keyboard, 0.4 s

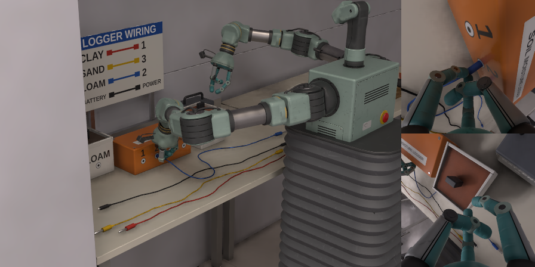R 51 772 2430, -33 88 -33, 62 47 63, 24, tips 0 28 102, 14 8 147, -14 8 147. L -137 917 2096, -15 88 44, -76 -39 52, 15, tips 0 -28 102, 4 -5 143, -11 -6 144. Base. Camera 1821, 0 37 93, 100 0 0

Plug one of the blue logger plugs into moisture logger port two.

R> x1 L> z11 thumb 0 1 -3 index 18 -9 6 middle -14 -4 3
